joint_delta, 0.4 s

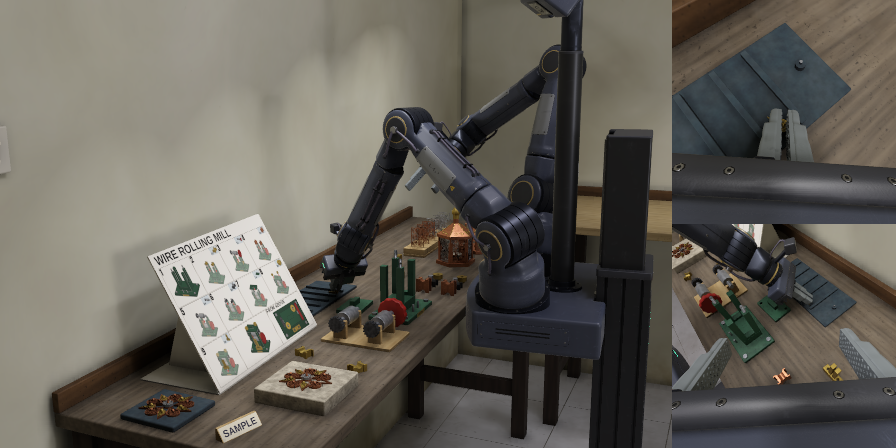R joints 29 -8 -1 124 42 58 75, 364 -233 277, 45 65 -61, 78 -62 -9, 110. L joints -35 63 -24 97 114 22 45, 556 -66 32, 44 -50 -75, -76 -65 0, 5. Torso joints 515. Camera -203 1873 670, 35 -91 -22, -93 -36 -2

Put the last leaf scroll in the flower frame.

R500499500500500500501500 L476423480553503449554501
